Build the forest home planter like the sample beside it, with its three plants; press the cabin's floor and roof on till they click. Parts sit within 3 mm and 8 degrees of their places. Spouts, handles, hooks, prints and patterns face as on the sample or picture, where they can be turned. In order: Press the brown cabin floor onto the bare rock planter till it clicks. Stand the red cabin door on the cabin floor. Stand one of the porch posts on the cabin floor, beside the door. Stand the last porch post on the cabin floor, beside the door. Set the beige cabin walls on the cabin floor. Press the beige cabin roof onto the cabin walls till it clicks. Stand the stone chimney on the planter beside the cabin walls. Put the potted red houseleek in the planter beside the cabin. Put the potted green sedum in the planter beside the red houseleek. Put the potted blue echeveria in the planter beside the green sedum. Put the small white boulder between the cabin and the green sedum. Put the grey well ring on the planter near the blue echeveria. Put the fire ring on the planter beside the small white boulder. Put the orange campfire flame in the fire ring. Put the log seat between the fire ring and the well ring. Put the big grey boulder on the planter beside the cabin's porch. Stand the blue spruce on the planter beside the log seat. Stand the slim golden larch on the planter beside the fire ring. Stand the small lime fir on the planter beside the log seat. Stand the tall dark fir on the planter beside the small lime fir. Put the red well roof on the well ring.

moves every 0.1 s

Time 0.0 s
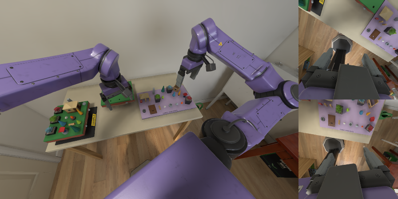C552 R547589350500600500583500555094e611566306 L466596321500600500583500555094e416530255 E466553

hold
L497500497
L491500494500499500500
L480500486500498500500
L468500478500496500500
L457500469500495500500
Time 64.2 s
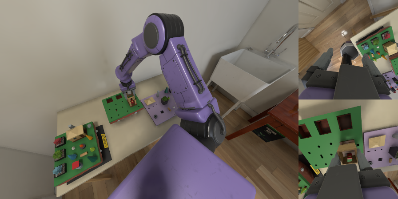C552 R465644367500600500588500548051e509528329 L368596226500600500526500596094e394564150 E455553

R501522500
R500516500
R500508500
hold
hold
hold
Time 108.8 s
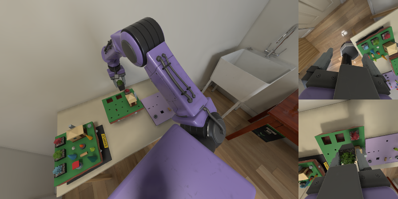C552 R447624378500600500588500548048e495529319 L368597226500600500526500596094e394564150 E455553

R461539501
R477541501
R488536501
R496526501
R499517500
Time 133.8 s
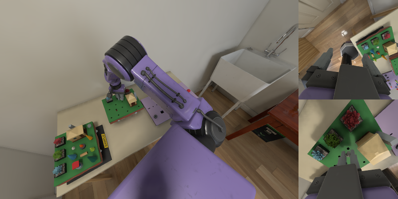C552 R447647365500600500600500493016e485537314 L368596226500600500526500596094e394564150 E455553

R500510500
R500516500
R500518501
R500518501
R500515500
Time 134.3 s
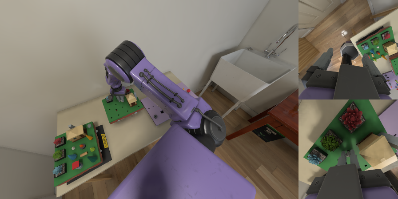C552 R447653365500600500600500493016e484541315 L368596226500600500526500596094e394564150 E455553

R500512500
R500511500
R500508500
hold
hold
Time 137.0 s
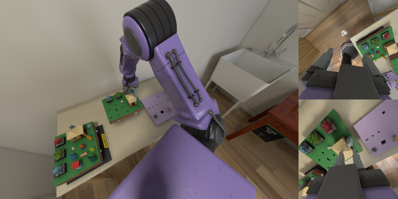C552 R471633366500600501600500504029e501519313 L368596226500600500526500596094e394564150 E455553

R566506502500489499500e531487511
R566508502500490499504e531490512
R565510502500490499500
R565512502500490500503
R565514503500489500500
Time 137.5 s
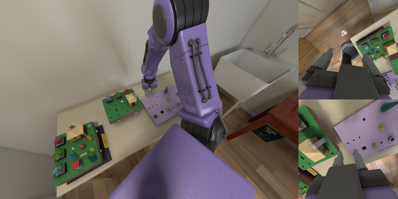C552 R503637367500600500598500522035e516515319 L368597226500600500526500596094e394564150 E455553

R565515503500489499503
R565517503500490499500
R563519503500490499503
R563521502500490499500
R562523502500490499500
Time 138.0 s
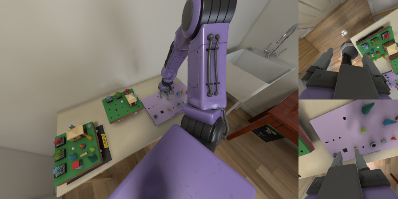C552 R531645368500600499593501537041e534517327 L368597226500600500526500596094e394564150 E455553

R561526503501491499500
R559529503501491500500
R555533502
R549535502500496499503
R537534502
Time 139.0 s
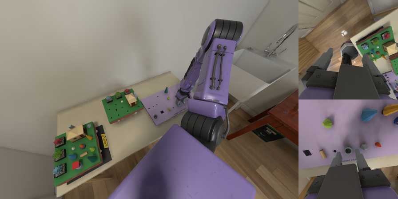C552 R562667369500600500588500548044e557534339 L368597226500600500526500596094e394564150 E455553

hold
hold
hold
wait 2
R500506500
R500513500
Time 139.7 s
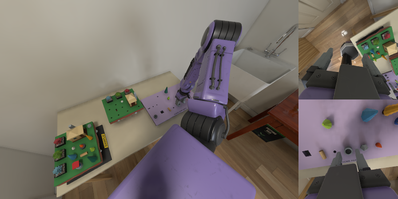C552 R562669369500600500588500548044e557534340 L368597226500600500526500596094e394564150 E455553

R500518500
R501517501
R500511501
hold
hold
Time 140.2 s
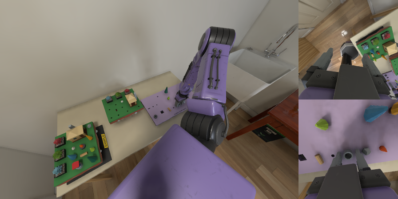C552 R562674369501600500588500548044e557539343 L368597226500600500526500596094e394564150 E455553

hold
R500500500500500501460
R500500500500500501460
R501500500500500500464
hold
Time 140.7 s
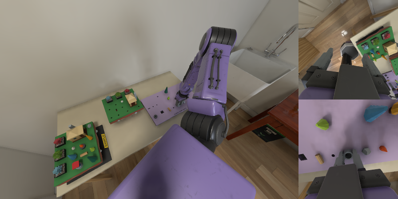C552 R562674369500600500588500548029e558539342 L368597226500600500526500596094e394564150 E455553

hold
hold
R500495500
R499489500
R496478499
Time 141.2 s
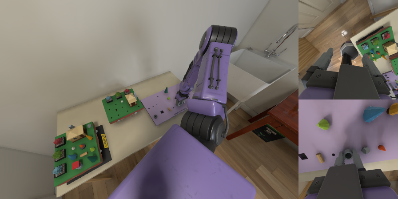C552 R562672369500600500588500548029e557538342 L368597226500600500526500596094e394564150 E455553

R490470498
R475463496
R461461493
R448463491
R443466490
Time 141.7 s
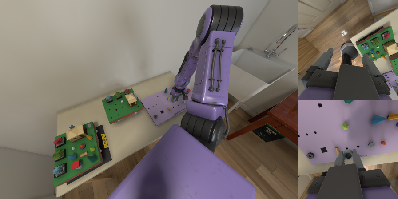C552 R548656367501600500588499548029e548525335 L368597226500600500526500596094e394564150 E455553

R440470490
R439473490
R438476490
R437478489
R436480489
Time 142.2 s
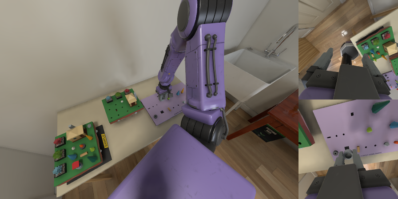C552 R521645363501600500588499548029e530516325 L368597226500600500526500596094e394564150 E455553

R435481489
R435482490
R435483490
R435484490
R434486489
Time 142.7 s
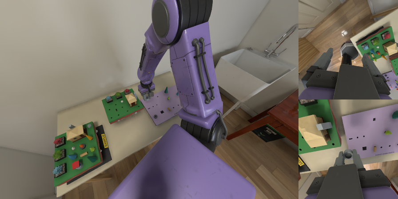C552 R493637358501600500588499548029e514514315 L368597226500600500526500596094e394564150 E455553

R434487489
R434489489
R434491490
R433493490
R433496489
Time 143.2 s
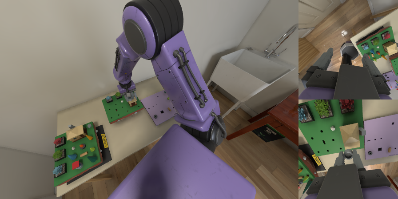C552 R464633354501600500588499548029e501517308 L368597226500600500526500596094e394564150 E455553

R433498489
R433503489
R434508489e474527504
R439516490e478532512
R446523491e481535517
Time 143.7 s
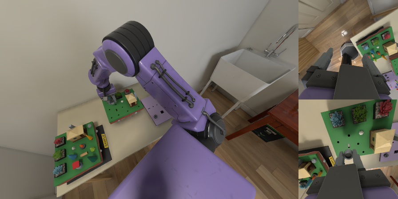C552 R436636349501600500588499548029e489528308 L368597226500600500526500596094e395564150 E455553

R461529495e484534517
R475529497e488527512
R489524500
R496516500
R500508501
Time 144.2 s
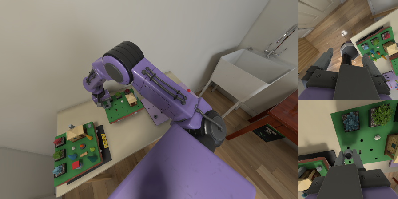C552 R427646347500600500588500548029e483539313 L368596226500600500526500596094e394564150 E455553

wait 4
R500500500
hold
hold
R500505500
R500510500
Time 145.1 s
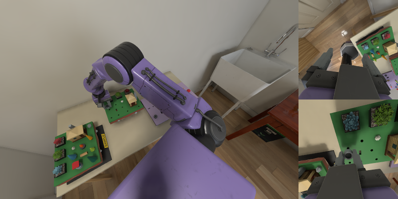C552 R427647347500600500588500548029e483540313 L368596226500600500526500596094e394564150 E455553

R500515501
R499517501
R499517501
R500514500
R500512500
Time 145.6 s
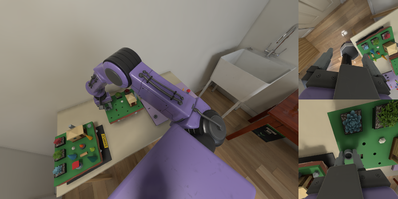C552 R427653348500600500588500548029e481544314 L368596226500600500526500596094e394564150 E455553

R501514499
hold
R500515500
R500513501
R500513501499500500500
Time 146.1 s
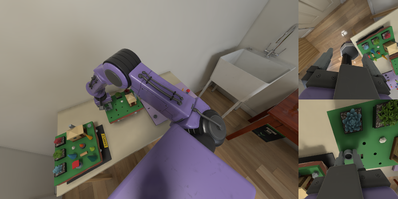C552 R426653348500600501588500548029e480545315 L368596227500600500526500596094e394564151 E455553

hold
hold
hold
R500508500
R501504499
hold
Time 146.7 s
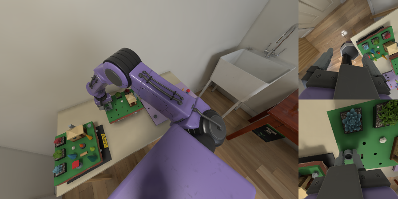C552 R426653348499600501588500548029e481544314 L368596226500600500526500596094e394564150 E455553

R501504500
R501504501
R500504502
R499504501
hold
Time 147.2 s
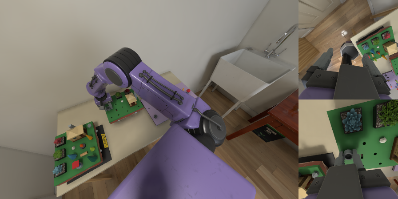C552 R427653348500600500588500548029e481544315 L368596226500600500526500596094e394564150 E455553

R498504500
R499505499
hold
R500505499
hold
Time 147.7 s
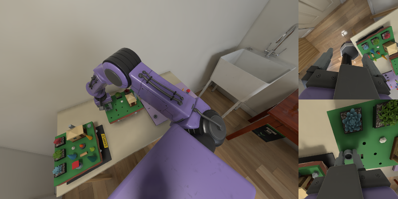C552 R426653348500600501588500548029e481544314 L368596226500600500526500596094e394564150 E455553

R500506500
R500507500
R500509500
R500510500
R500512500
hold
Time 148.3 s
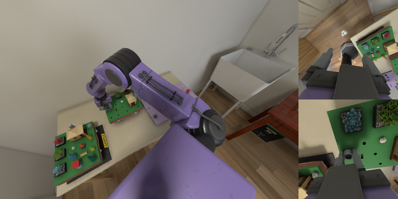C552 R426653348499600501588500548029e480544315 L368596226500600500526500596094e394564151 E455553

hold
hold
R500508501
R500503501
R500496501
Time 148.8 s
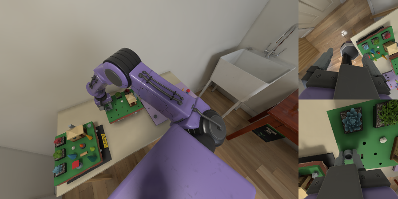C552 R426653348499600500588500548029e481544315 L368596226500600500526500596094e394564150 E455553

R499488502
R499483502
R500484500
R501490499
hold
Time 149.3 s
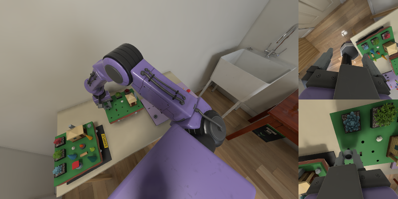C552 R426648348500600500588500548029e482541313 L368596226500600500526500596094e394564150 E455553

hold
hold
hold
hold
hold
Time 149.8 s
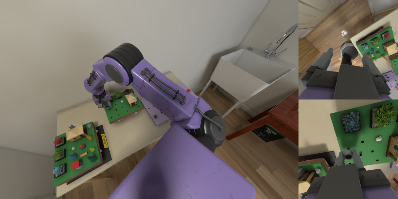C552 R427648348500600500588500548029e483541313 L368596226500600500526500596094e394564150 E455553

R500504499497500498500
R501508499493500497500
R501512499489500496500
R501513500489500496500
R501513500492500497500
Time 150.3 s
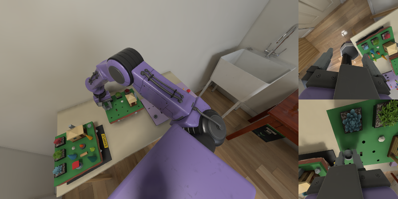C552 R427651347504599490588501548029e483547318 L368596226500600500526500596094e394564150 E455553

R501512500
R500511499
R500511499
hold
hold
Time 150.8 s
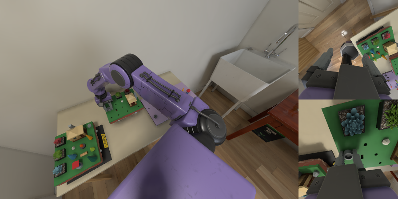C552 R427656347505599487588502548029e482551320 L368596226500600500526500596094e394564150 E455553

hold
hold
R500501500
R500500499500500500512
hold
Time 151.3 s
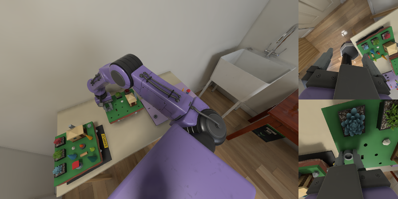C552 R427656347505599486588502548041e482551320 L368596226500600500526500596094e394564150 E455553

R501500500
hold
hold
hold
R500494500
R501486500
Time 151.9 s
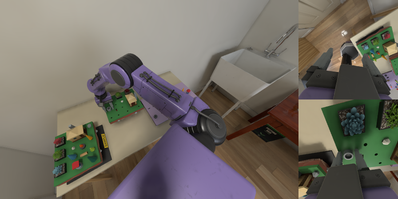C552 R427655347506599486588502548041e482551320 L368596226500600500526500596094e394564150 E455553

R508473499
R518465498
R534464498501498501500
R548470497502497501500
R560479497502496501500
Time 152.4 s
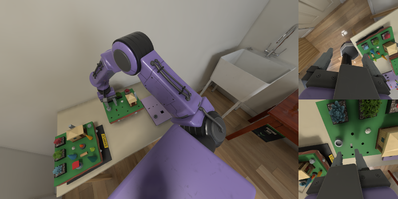C552 R439642346504599488587502550041e489535318 L368596226500600500526500596094e394564150 E455553

R564486497503496501500
R565493497503495501500
R565497497503495501500
R565502496503495501500
R565505496503496501500
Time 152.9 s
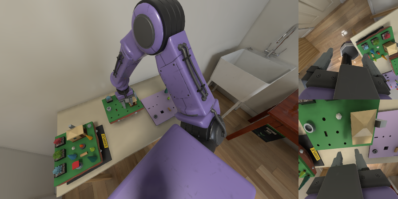C552 R467639345502600493583502556041e504519316 L368596226500600500526500596094e394564150 E455553

R565509496503496501500
R564512496503496501500
R563517496503496501500
R561521496503496501503
R557527497503496500500
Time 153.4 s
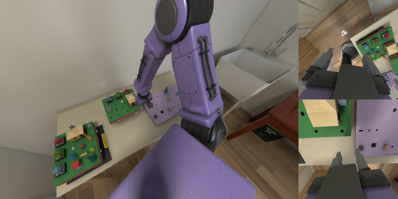C552 R492645343500600498580501560044e516514318 L368596226500600500526500596094e394564150 E455553

R553533497503496500500
R546539498
R537542498
R525540499
R514534499500500500500
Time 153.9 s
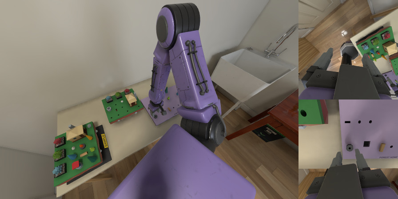C552 R511663342500600500578500563044e518523330 L368596226500600500526500596094e394564150 E455553

R506524500
R502515499
R501507500
hold
hold
R500500500
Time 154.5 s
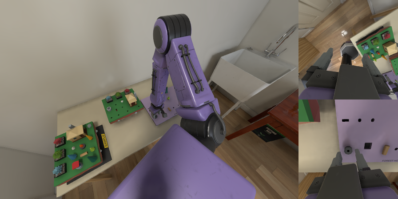C552 R512668342500600500578500563044e516530334 L368596226500600500526500596094e394564150 E455553

hold
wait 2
R500507500
R499513501500501500500
R499518501
R499517501
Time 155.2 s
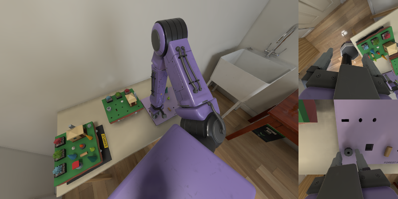C552 R512672342500600500578500562044e514533336 L368596226500600500526500596094e394564150 E455553

R500511499
hold
hold
R501500500
R501500500500500500460
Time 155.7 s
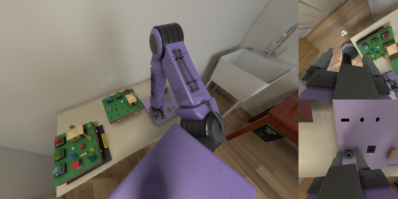C552 R512675342500600500578500562044e513536338 L368596226500600500526500596094e394564150 E455553

R500500501500500500460
R500500500500500500465
hold
hold
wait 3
R500495500
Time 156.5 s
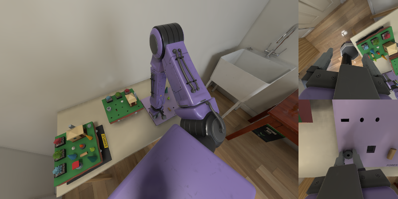C552 R512675342500600500578500562028e513536338 L368596226500600500526500596094e394564150 E455553

R500490500
R499480500
R497472501
R487463502
R476458504
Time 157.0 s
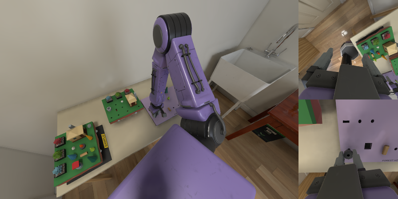C552 R511666342500600500578500562028e516527333 L368596226500600500526500596094e394564150 E455553

R464456506
R456457507
R451459508
R449462508
R447465509
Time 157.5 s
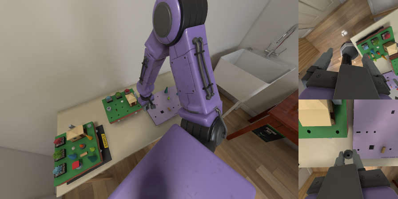C552 R493647345500600500578500562028e515516319 L368596226500600500526500596094e394564150 E455553

R446468510
R443472510
R441477510
R439485510
R440493510
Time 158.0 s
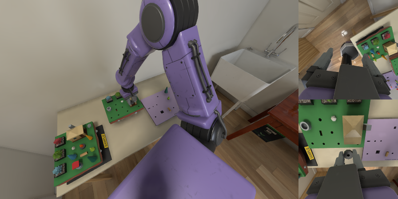C552 R468635349500600500578500562028e508516314 L368596226500600500526500596094e394564150 E455553

R446509509
R456522508
R471531505500499501500
R484531503
R495524502
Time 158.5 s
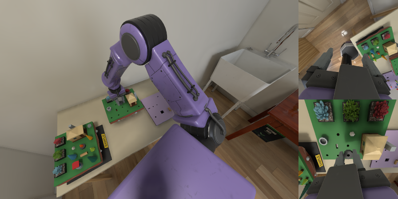C552 R450642352501600499578500563028e496527317 L368596226500600500526500596094e395564150 E455553

R499516501
hold
R501503500
hold
hold
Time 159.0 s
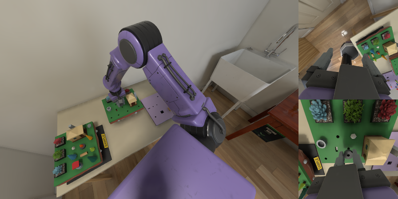C552 R450647353500600500578500563028e494530318 L368596226500600500526500596094e394564150 E455553

hold
R500500500
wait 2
R500505500
R501510500
R501515500500501500500
R500517501
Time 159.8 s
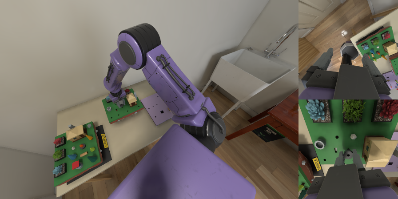C552 R450650352500600500578500563028e493532319 L368596226500600500526500596094e394564150 E455553

R500516501
R500514500
R500511500
R500513500
R500509501
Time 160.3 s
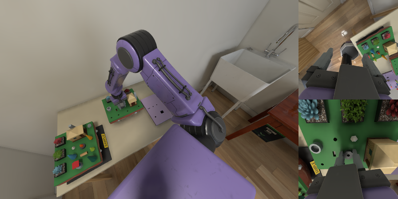C552 R450656353500600500578500562028e491535321 L368596226500600500526500596094e394564150 E455553

hold
hold
hold
hold
R500502500
R500501500500500500512
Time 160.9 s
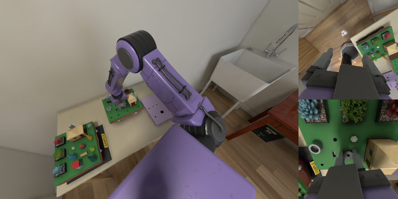C552 R450656353500600500578500562028e491535321 L368596226500600500526500596094e394564150 E455553

R500500500
hold
hold
hold
hold
